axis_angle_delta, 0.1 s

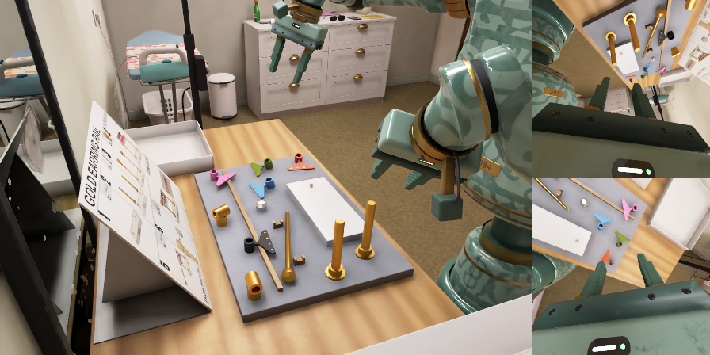R 390 -378 1132, 29 -11 -95, 60 -75 27, 55. L 405 70 1102, -12 -63 -77, 82 -50 27, 39. Base. Camera 732 465 1387, -28 -81 -51, -94 34 -2

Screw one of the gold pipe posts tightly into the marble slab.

right position: 0.0 0.0 -0.1; rotation: 0.97 0.14 0.19 0.1
left position: 1.8 -3.6 -3.2; rotation: 0.78 -0.44 -0.46 24.2
base: 0.0 0.0 0.0
